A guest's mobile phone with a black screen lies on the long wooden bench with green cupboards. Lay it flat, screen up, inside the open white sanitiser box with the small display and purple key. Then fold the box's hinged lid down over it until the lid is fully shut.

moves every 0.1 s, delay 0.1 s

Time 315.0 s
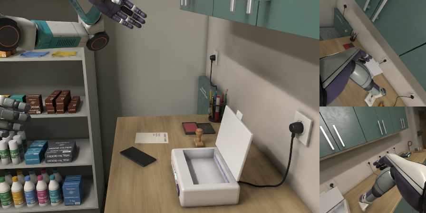C521 R435550372584539538549473417093t515490622i521603619m504605623r487605619l472601598e330602362 L480510465567537436448461424093t515510622i521397619m504395623r487394619l472399598e436536537

hold
Lm500501500
Li498500500m500515501r500508502l500502501
Li496500500m500539494r500536501l501519507
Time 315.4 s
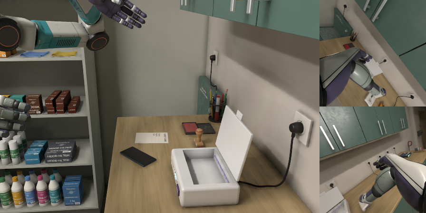C521 R435550372584539538549473417093t515490622i521603619m504605623r487605619l472601598e330602362 L480510465567537436448461424093t515510622i521397619m504396623r487395619l472399598e436536537

Li495500500m501557477r501558485l504543503
Lm502549466r503559464l509559481
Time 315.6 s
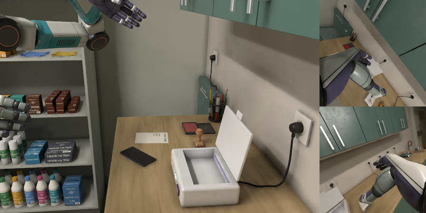C521 R435550372584539538549473417093t515490622i521603619m504605623r487605619l472601598e330602362 L480510465567537436448461424079t515510622i517397619m504436616r487432620l473420605e436536537

Lm502527472r504536463l509546467
Lr502514474
